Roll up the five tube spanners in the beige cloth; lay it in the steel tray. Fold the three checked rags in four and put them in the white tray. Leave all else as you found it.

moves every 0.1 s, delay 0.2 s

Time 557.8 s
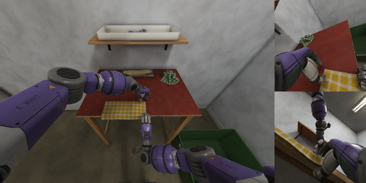C546 R511646328501531595501405531053t515512624i521580625m504581625r488581621e557600260 L512633359499600499421499439034t515478624i521429625m504429625r487428621e444548304 E500546

R500496503 L500509500499500501500
R500495501 L500508500
R500495499 L500507500
R500494498 L500506500500500501500
R500493498 L500504501
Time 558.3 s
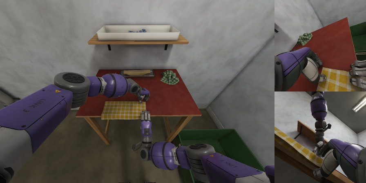C546 R511645332501531595501405531053t515512624i521580625m504581625r488581621e558599262 L512637359498600498421497439034t515478624i521429625m504429625r487428621e446552303 E500546

R500492498 L500503500
R500493497 L500502500499500500500
R500493497 L500501500499500501500
R500494498
R500496499
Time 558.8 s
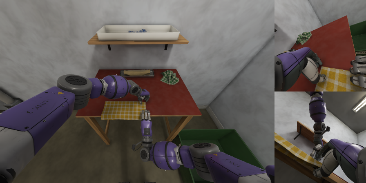C546 R511641330501531595501405531053t515512624i521580625m504581625r488581621e561598262 L512639359497600498421496439034t515478624i521429625m504429625r487428621e447554303 E500546

hold
hold
hold
R500501499t500506500i500495500m500495500r500495500 Lt500496500i500505500m500505500r500504500
L499500499
R500502498i500495500m500495500r500495500 Lt500496500i500505500m500505500r500504500
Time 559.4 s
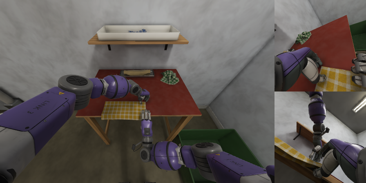C546 R511640330501531595501405531053t515512624i521580625m504581625r488581621e563598262 L512639359496600497421495439034t515478624i521429625m504429625r487428621e448553303 E500546

R500501498t500504500i500495500m500495500r500495500 L498500499t500496500i500505500m500505500r500504500
R500501498t500504500i500495500m500495500r500495500 L498500499i500505500m500505500r500504500
R500501498i500495500m500495500r500495500 L498500499t500497500i500505500m500505500r500504500
Rt500503500i500495500m500495500r500495500 L498500499t500497500i500506500m500505500r500504500
R500501499t499504500i500495500m500495500r500495500 L498500499t500496500i500505500m500505500r500504500
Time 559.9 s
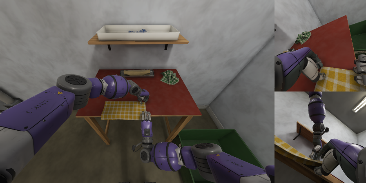C546 R511640329501531595501405531037t515520624i521572625m504572625r488572621e563598262 L512640359496600497421495439020t515472624i521437626m504437625r487435621e447553303 E500546

R500501499i500495500m500495500r500495500 L498500499i500506500m500505500r500504500
R500502498t500504500i500495500m500495500r500495500 L499500499t500496500i500506500m500505500r500504500
Rt500504500i500495500m500495500r500495500 L499500499t500496500i500506500m500505500r500504500
R500501498t500504500i500495500m500495500r500495500 L498500498t499496500i500507499m500506499r500504500
R500501498t500504500i500495500m500495500r500495500 Lt499496500i500507499m500506500r500504500
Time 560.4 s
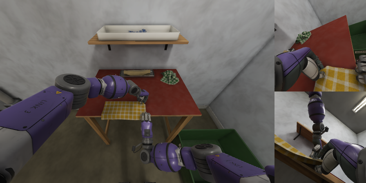C546 R511641328501531595501405531025t515525624i521564625m504565625r488565622e562598262 L511639358496600497421495439008t516467624i521445626m504444626r487441621e446553303 E500546

R500502498t500504500i500495500m500495500r500495500 Lt500496500m500505500r500505500
R500503499t500505500i500495500m500495500r500495500 Lt500495500i500504499m500505500r500505500
R500503499t500505500i500495500m500495500r500495500 Lt500494500r500505500
R499503499t500505500i500494500m500495500r500495500 Lt500493500r500505500
R500503499t500505500i500494500m500495500r500495500 Lt500491497i500505498m500503498r500505500
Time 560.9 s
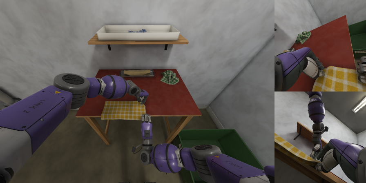C546 R511642327501531595500405531013t515530624i521558626m504558625r488558622e562599261 L510639358496600497421495439000t515465625i521450626m504451626r487447621e445552303 E500546

R500502500t500505500i500494499m500495500r500495500 Lt502482494i499511496m501506497
Rt500505500i500493498m500495500r500495500 L500500500t503475490i498515494m501508496
Rt500506500m500494500r500495500 Lt503474489i497516493m501508496
R500501500t500507499i500498499
Ri499496499m500497498
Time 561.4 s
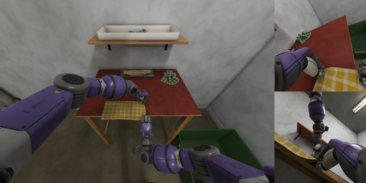C546 R510643327501531595501405531001t515535625i522552626m504551626r488550622e561599260 L511639358496600497421495439000t515464626i522450625m504453626r487453621e445552303 E500546

Rt501515495i498490497m501494497 Li495513494
Rt502522491i498485494m501492495 Lt503475490
Rt503525490i498483493m501491495
hold
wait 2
R501497501 L500497501e500494502
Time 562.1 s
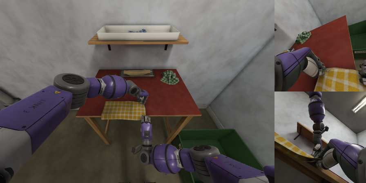C546 R510643327501531595501405531000t515538625i522552626m503550626r488547622e561599261 L510639358496600497421495439000t515463625i526453625m504453626r487454621e445552303 E500546

R502492501499499499500 L501493501501499499500e499490503
R503486502498498499500 L502487500i494511495e496488503
R503483503498497500500 L502484499501499498500e492491501
R503481502 L501484499501499498500e490494500
R503480502499497500500 L501483500501498498500e490493501
R503480502499497500500 L502483500501498498500
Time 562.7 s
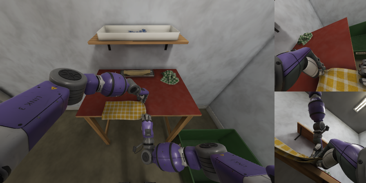C546 R511638328499533594499406533000t515538625i522551626m503549626r488547622e567597262 L511635358498600498422497438000t514462625i526454624m504453626r487454621e443548304 E500546

R504480503499497500500e517488509 L502483500
R504480503499497500500 L502482500502499499500
R503481503499497500500 L502483500502499498500
R502485502 L501487500
R502488502500499500500 L500490500500499499500
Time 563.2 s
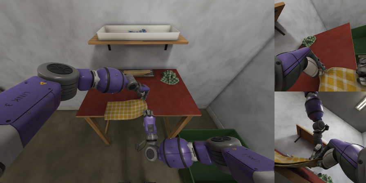C546 R513628329494535593498406535000t515538625i522551626m503549626r488547622e577591266 L512626358501600501423501436000t514462625i526454624m504453626r487454621e439543305 E500546

R501494501500499500500
L500499500
hold
hold
hold
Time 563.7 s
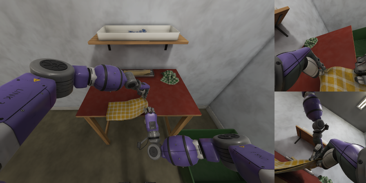C546 R514623330492536593497407536000t515538625i522551626m503549626r488547622e581588267 L512622358502600502424503435000t514462625i526454624m504453626r487454621e437541305 E500546

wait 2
R501493502500499498500 L500493501501499500500
R502484504501499497500 L499485503501497500500
R504473507502498495500 L499476505501495500500
R505467508502497494500e519480509 L498471505501494501500e496480501
R506463509502497493500e521477510 L498466506501493501500e496477501
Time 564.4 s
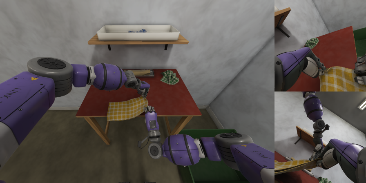C546 R514621330492536593495407536000t515538625i522551626m503549626r488547622e583587268 L512620359502600503425503434000t514462625i526454624m504453626r487454621e437539305 E500546

R506464509503497492500e520477508 L498466506501493501500e496478501
R505466508503496491500e519478506 L497467505501492501500e495480500
R505468508504495490500e519476505 L495466504502492500500e494479498
R505471507504495489500 L493467503502491500500
R505473506504495488500 L493467502502490499500
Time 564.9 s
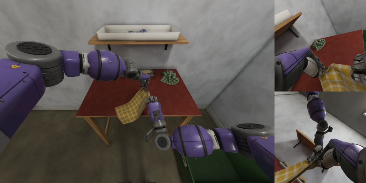C546 R516601335492533594480407531000t515538625i522551626m503549626r488547622e593575271 L511602362500600505434504425000t514462625i526454624m504453626r487454621e434528305 E500546

R506473506504494487500 L492467501502489499500
R506473506505494488500 L492467501502490499500
R505473506505494488500 L492467500502490499500e494480496
R505473506504495487500 L491467500503489499500e494479495
R504474507504495487500 L490467499504489499500e493481494
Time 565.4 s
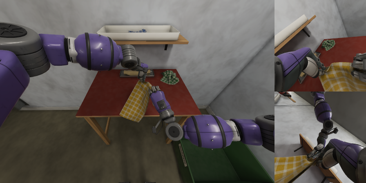C546 R519587338489528595458412521000t515538625i522551626m503549626r488547622e602563272 L507585363501600509449508415000t515462625i526454624m504453626r487454621e430519303 E500546

R503475508505494487500 L490467498505489499500e493482493
R502478508505494487500 L490468498505489499500e495483494
R502479508504495488500 L491468498505489498500e494484494
R502479507504495488500 L491469498505489498500e495485494
R502478507504494487500 L490468498506489498500e495484493
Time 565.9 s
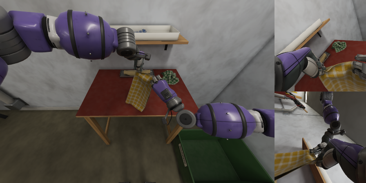C546 R521574342486523596436423509000t515538625i522551626m503549626r488547622e609551270 L502568363501599517467516407000t515462625i526454624m504453626r487454621e426509300 E500546

R502479508504494487500 L491469498507490498500e496485493
R502479508504495488500 L491471498507491498500e496489494
R502478508504495488500 L492472499509492498500e495489493
R502479508504495487500 L492475499509493497500e495491494
R502479509504495487500 L492475499510493497500e495491494
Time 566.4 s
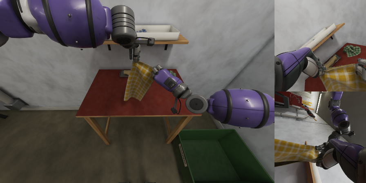C546 R521562346481520596420439497000t515538625i522551626m503549626r488547622e613541268 L498551362501596528485528405000t515462625i526454624m504453626r487454621e423502296 E500546

R502479509504495487500 L492476499510493497500e496493495
R501477509504495488500 L492474499511493497500e497491494
R500479509503495488500 L492476500510493498500
R500486507502497492500 L494484500506495499500
hold
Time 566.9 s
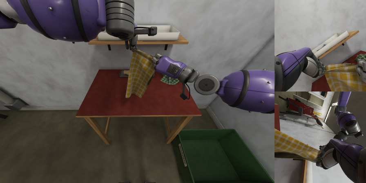C546 R521550350476517596410460484000t515539625i522552626m503550626r488547622e615533267 L494538362502589545499545411000t514461624i526453625m505455625r487454621e421497294 E500546

hold
hold
hold
R501491504501499495500 L496490500505498499500
R499481509503496490500 L494480500509496498500
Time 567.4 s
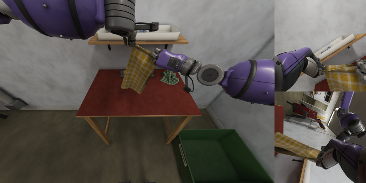C546 R521546352474517595408467481000t515539625i522552626m503550626r488547622e614530268 L493534362502587549504549413000t514461624i526453625m505455625r487454621e421496293 E500546

R498476511504495488500 L492474501511496498500
R498477511504495487500 L493475503511497499500e498493495
R499476511504495487500 L494475503512498499500e498493495
R499475512503496488500 L495475503513498499500e499494496
R499474511503497490500 L494476504513498499500e497497497
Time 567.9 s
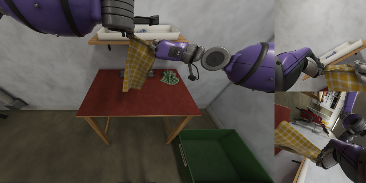C546 R519537356470516594405483473000t515539625i522552626m503550626r488547622e613527270 L491524362502579561509561421000t514460624i526453625m505455625r487454621e420494291 E500546

R497469511502497493500 L494474504513499500500e497496496
R497466510501499496500 L494474503513499500500e497498497
R496464509 L495475503513499499500e498497497
R496463509 L496476504513499499500
R495462509 L496475504513499499500
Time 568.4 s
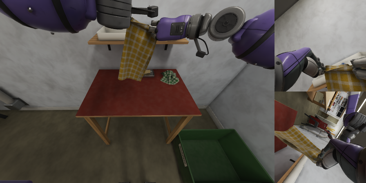C546 R517522361467517593406500466000t515539625i522552626m503550626r488547622e609522275 L489510364501563578512577438000t514460624i526453625m505455625r487454621e419492289 E500546

R494461508500500500500 L496474504512499499500
R495462507 L497473503510500499500
R496461506 L497470502509500499500e501492495
R496462505 L498468502508500499500
R497461504 L499467501507500499500
